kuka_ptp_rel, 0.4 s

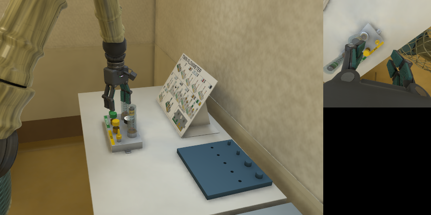R joints 147 1 24 114 -23 -37 132, 641 -30 217, 1 0 -100, -100 6 -1, 70. Torso joints 691. Base. Camera -102 -822 743, 71 54 -45, 62 -78 3

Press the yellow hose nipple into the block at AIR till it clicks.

PTP_REL {A1 3.62, A2 1.76, A3 1.32, A4 -1.03, A5 1.23, A6 -5.19, A7 -0.97}
